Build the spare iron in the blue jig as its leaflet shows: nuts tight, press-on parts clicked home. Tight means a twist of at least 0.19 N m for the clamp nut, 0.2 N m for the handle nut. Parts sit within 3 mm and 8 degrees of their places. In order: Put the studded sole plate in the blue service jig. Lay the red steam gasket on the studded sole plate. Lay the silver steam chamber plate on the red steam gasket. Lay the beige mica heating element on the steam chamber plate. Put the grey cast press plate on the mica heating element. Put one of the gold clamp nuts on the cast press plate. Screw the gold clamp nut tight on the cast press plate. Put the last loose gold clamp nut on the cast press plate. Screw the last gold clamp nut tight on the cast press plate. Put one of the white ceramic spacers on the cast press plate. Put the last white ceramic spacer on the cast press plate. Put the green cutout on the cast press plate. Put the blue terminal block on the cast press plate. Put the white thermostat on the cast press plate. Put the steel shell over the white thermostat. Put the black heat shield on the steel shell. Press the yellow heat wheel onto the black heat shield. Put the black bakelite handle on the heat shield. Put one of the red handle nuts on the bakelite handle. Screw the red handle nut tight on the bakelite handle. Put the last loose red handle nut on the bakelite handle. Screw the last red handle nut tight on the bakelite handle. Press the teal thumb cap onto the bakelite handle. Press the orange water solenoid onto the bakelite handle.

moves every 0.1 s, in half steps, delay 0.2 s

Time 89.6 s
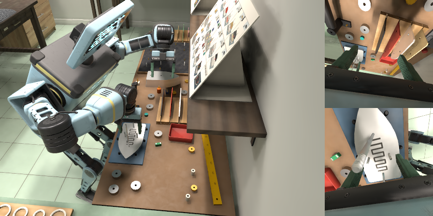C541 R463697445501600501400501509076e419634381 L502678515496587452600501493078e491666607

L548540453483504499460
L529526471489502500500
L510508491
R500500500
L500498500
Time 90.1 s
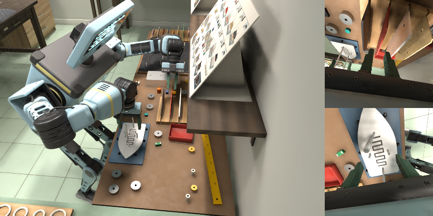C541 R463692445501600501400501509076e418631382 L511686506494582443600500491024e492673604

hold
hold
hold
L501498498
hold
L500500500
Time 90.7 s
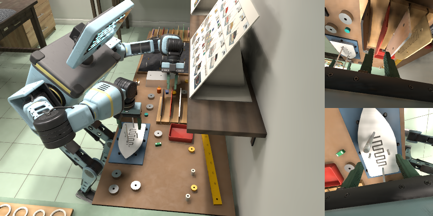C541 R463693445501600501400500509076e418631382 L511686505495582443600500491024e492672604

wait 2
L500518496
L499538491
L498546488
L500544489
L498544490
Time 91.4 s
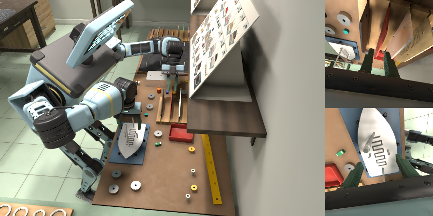C541 R463693445501600501400500509076e418631382 L511691504495582443600500491024e492675603

L498540490e497510503
L500526494
hold
hold
L500500500500500500476
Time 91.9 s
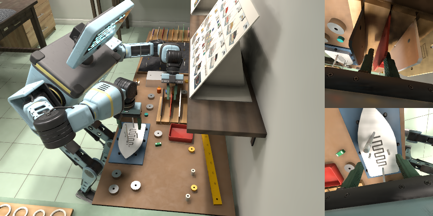C541 R463693445501600501400500509076e418631382 L511701502495582443600500491024e491678604

hold
hold
hold
hold
hold
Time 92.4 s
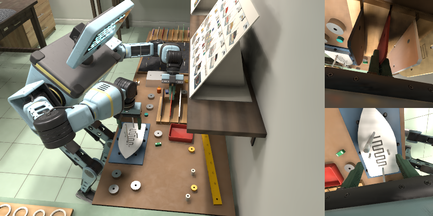C541 R463693445501600501400501509076e418631382 L511701502495582443600500491002e491678604

R502482505508486486532 L499468502
R505462509517470470500 L496436498499498502500
R511446500519464465500 L485410489494490510500
R519438491519464465500 L474400480492482520500
R526428489519464465500 L465400470490478524500
R525420493517464464500 L457406458489480526500e523464462
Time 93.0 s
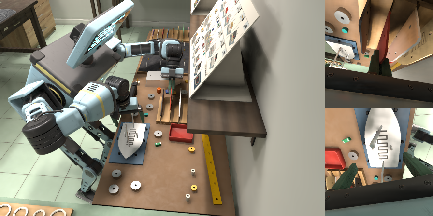C541 R465683445520597514403521489108e407634374 L508686501494580440600505496002e494672600

R515414506517464464500 L448414448491482527500e525464456
R506416518517466466500e465506485 L443424439493482527500
R503448514511480479500e478502491 L441438430494480530500
L440452421492480534500
R502500501 L438472411495478539500
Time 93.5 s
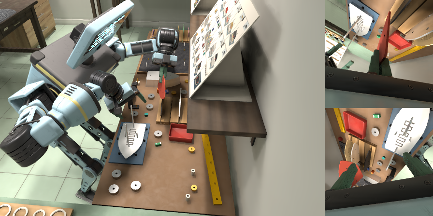C541 R469662446541583538423553466108e397636369 L495662487487573433594530514002e501663587

R500500500500500500500 L438492409495476543500
L441514413497476549500
L449534420498476556500
L459548433501474559500
L469552450503476555500e498546478
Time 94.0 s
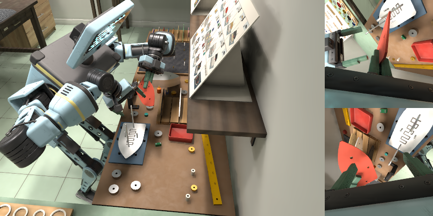C541 R469661446541582539424555465108e397636369 L479659463475562426570565531002e505665567

L483534473501486535500
R500500500
L500500500
hold
hold
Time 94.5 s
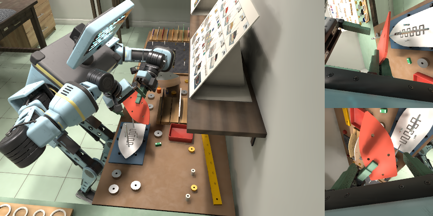C541 R469661446541582539424555465108e397636369 L473668454466553423541582539002e505672564

hold
R508514508
R516528513
R519532517501500498500
R516528513
R510518508
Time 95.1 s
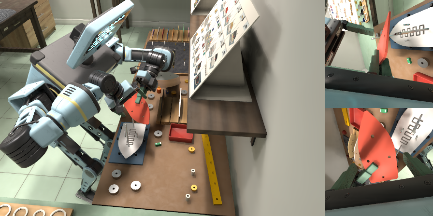C541 R471665448542582539424555465108e400638370 L473668454466554423541582539002e505672564

hold
hold
R498500499498502499469
hold
R500500500500500500500
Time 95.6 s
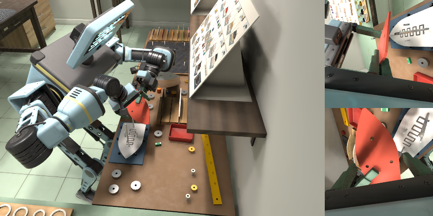C541 R473668450543582538424555466107e401638370 L473668454466554423541582539002e505672564

hold
R500500500
L502500501500500500500
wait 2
L500500500500500500522
hold
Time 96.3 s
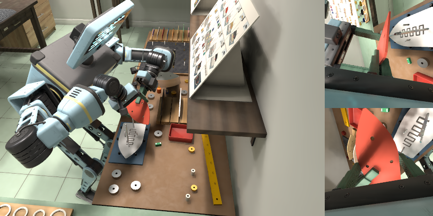C541 R473668450543582538424555466089e401638370 L473668454466554423541582539002e505672564

hold
hold
L510492508
L528476522
L541464532
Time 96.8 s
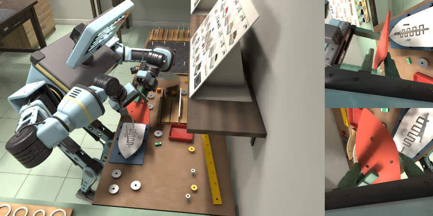C541 R473668450542582538424555466089e401638370 L474667455466554423541582539024e505672565

L544460534
L540468530505492509500
L534482527514478523500
R502500494495506511500 L531498528518468534500
R507498483490516528500 L534510534519462538500
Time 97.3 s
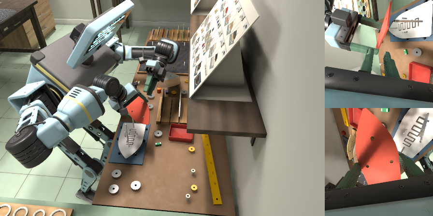C541 R473668450543582538424555466089e401638370 L484659463468555423531583546024e504668572

R508496480485526541500 L538522540520460541500e490494550
R506496485481530544500e555468540 L541530543520462541500
R493496491479532541500e552472541 L541534547518462540500
R476502494478534536500 L544540551516460539500
R457510495476540531500 L547542554516460539500
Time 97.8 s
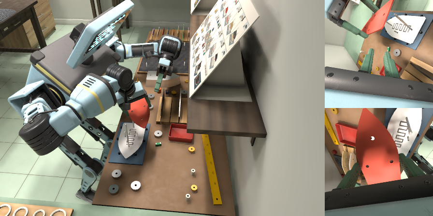C541 R473668446518596519404522481089e413631379 L495665474475558422480576562024e501668585

R442524493475542524500 L547542554516460539500
R451524493480534516500 L547540552515460541500
R476512496492516510500 L547538552513460540500
R494504500 L548538551512458538500
L545536549512458538500
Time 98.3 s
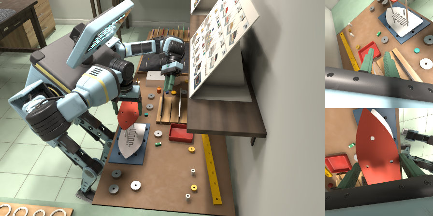C541 R462672444501600499400501510089e415624384 L509677490483561422428547552024e495670600

L540530545512458540500
L537528541511458541500
L536526539509458541500e482490527
L533524535508458538500
L526516526505466528500
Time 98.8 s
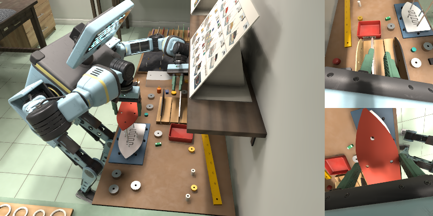C541 R462672444501600500400501509089e415624384 L518685501490563423404514524024e489670609

L512508512503484514500
hold
hold
hold
R500506500
R501514498498500499500
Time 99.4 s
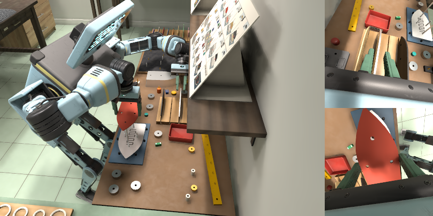C541 R462672444501600500400501509089e415624384 L522687504493564423400500509024e488669611

R501518498
R500514500
R500508500
hold
hold
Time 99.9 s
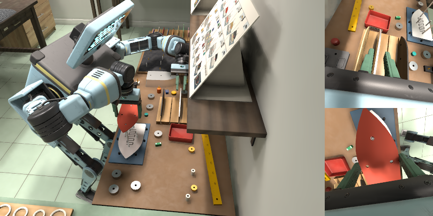C541 R463675444501600499400501509089e416626383 L522687504493564423400500509024e488669611

hold
R500530500
R500562500
R500574500
R500572500e508524492
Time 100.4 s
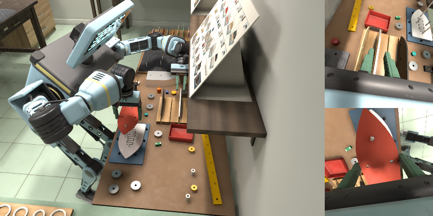C541 R463684444501600499400501509089e417629382 L522687504493564423400500509024e488669611

R498572499
R497568501
R500552500
R500534500
R500524500
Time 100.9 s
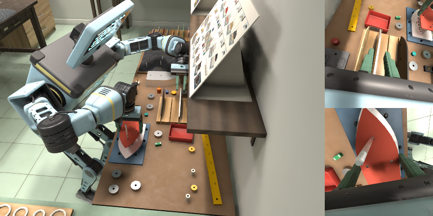C541 R463700444501600499400501509089e420636381 L522687504493564423400500509024e488669611

R500524500
R500526500
R499524502
R499514502
R500504500
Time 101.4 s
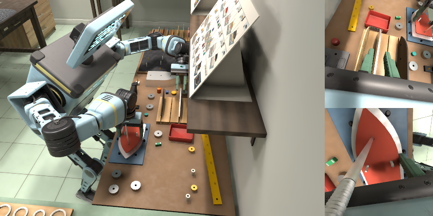C541 R463707444501600499400501510089e421640381 L522687504493564423400500509024e488669611

hold
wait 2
R500500500502500501515
hold
hold
R500498500
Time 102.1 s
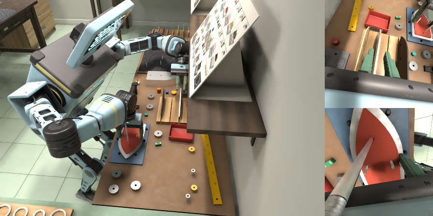C541 R463708444501600499400501509103e421641381 L522687504493564423400500509024e488669611

hold
hold
hold
L500518496
L498534488502500501500
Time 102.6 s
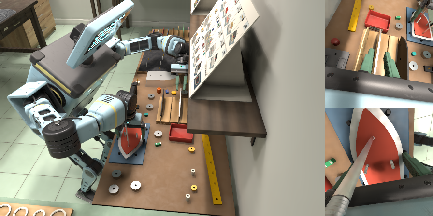C541 R463708444501600499400501509104e421640381 L522687504493564423400500509024e488669611

L499540487
L499540487
L501540487503498499500
L501536487
L499524491
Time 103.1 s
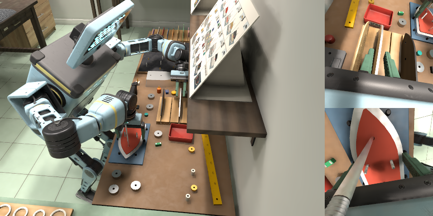C541 R463708444501600499400501509104e421640381 L522698501494565425400500509024e489673609

hold
hold
L499500502500500500476
hold
hold
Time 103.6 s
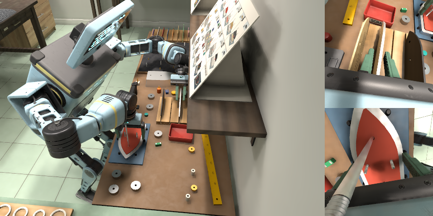C541 R463708444501600499400501509104e421640381 L521700500494565425400500509023e489674609

hold
hold
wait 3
R500472500 L500470500
R501444498 L500442500499502497500
R501432498 L494442498495516481500
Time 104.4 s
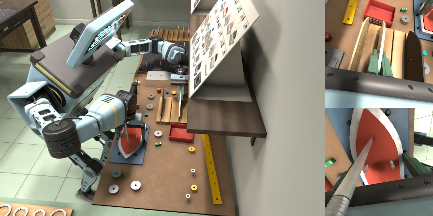C541 R463704444501600499400501509104e421640381 L522696500493565425400500509005e489673609

R504434502501496498500e487464505 L488462497490532461500
R521432513509482495500 L482470497488540452500
R539430525518470492504 L474470495488540452500e494494508
R560436534521466491500 L467470491490538452500e494494510
R572442541520464489500 L462470488488538452500e495496507
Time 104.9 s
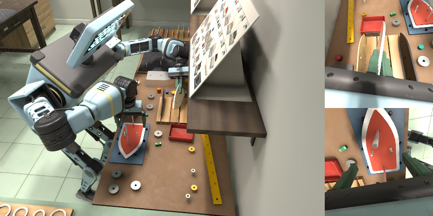C541 R467687447504600506400504497108e418633382 L518687499493562421412533534005e489671610

R577444543520466489500 L459474489489538450500
R577442543521466487500 L457474489489536450500
R575440542521464481500 L456476486489536450500
R568442539522464479500 L457478484489536450500
R540464523514476486500 L457482484489536450500
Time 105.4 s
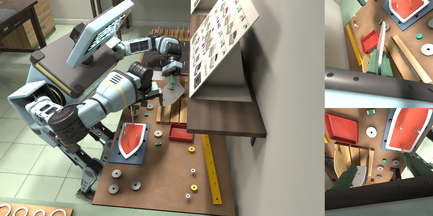C541 R489669459511595530410522463108e428634390 L505679495493556418459574554005e488671611

R514488508 L458482482489536450500
L460486481489534448500
L461488479489534448500e506500490
L465492481489534448500e507500488
L467494480489534448500e508504490
